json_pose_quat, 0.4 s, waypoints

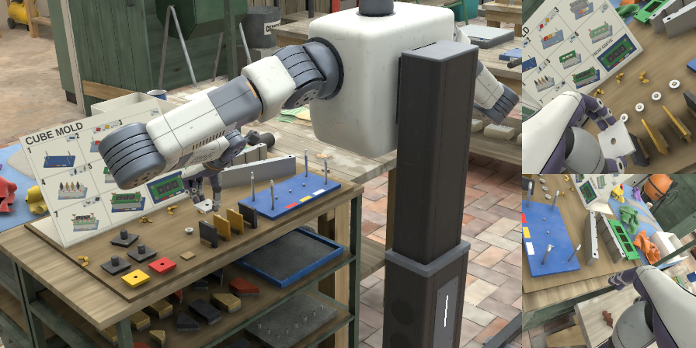R 395 -377 204, 0 0 -100, 74 67 0, 96, tips 15 -11 123, 23 106 124, 6 106 125, -10 40 66, -21 39 59. L 363 240 131, 1 0 -100, -100 -4 -1, 44, tips 15 -16 125, 24 -75 125, 6 -75 125, -10 -40 58, -21 -40 52. Base. Camera -837 1092 861, 69 -59 -41, -67 -75 -4
{"right": {"position": [0.395, -0.377, 0.204], "rotation": [0.001, -0.405, -0.914, 0.000], "gripper": 0.096, "thumb": [0.015, -0.011, 0.123], "index": [0.023, 0.106, 0.124], "middle": [0.006, 0.106, 0.125], "ring": [-0.010, 0.040, 0.066], "little": [-0.021, 0.039, 0.059]}, "left": {"position": [0.363, 0.240, 0.131], "rotation": [0.004, -0.720, 0.694, -0.001], "gripper": 0.044, "thumb": [0.015, -0.016, 0.125], "index": [0.024, -0.075, 0.125], "middle": [0.006, -0.075, 0.125], "ring": [-0.010, -0.040, 0.058], "little": [-0.021, -0.040, 0.052]}, "base": [0.000, 0.000, 0.000]}

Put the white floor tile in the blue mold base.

{"right": {"position": [0.396, -0.377, 0.204], "thumb": [0.015, -0.012, 0.123], "middle": [0.006, 0.105, 0.125]}, "left": {"position": [0.380, 0.113, 0.135], "rotation": [0.003, -0.720, 0.694, 0.000], "gripper": 0.029, "thumb": [0.015, -0.026, 0.124], "index": [0.023, -0.070, 0.125], "middle": [0.006, -0.071, 0.124], "ring": [-0.010, -0.041, 0.056], "little": [-0.021, -0.041, 0.052]}}
